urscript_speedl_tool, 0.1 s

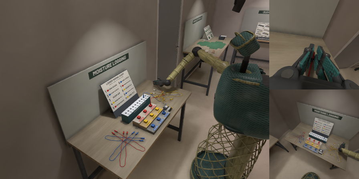R 214 1104 1979, -56 38 73, 79 0 61, 12. Base. Camera 1166, -2 52 86, 100 5 0

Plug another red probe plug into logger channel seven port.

speedl(in_tool([0.140, -0.029, -0.065, 0.92, -0.10, -0.34]), a=5)
rq_move(255)
set_base([0.000, 0.000, 0.00])
